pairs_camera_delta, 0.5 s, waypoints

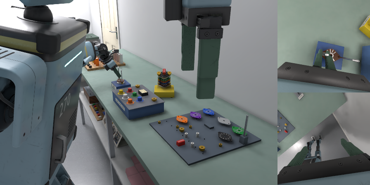R 82 -27 341, 4 93 37, -2 38 -93, 110. L -132 -113 1536, 50 71 49, 39 32 -86, 11. Base. Camera 547, -4 -93 -37

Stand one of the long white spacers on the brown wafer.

R: position x=+0 y=+0 z=+0 | L: position x=-2 y=+5 z=+1 rotation rx=+0.3 ry=-0.2 rz=+0.3 grip=+15 | base forward=+0 left=+0 turn_left=+0.0
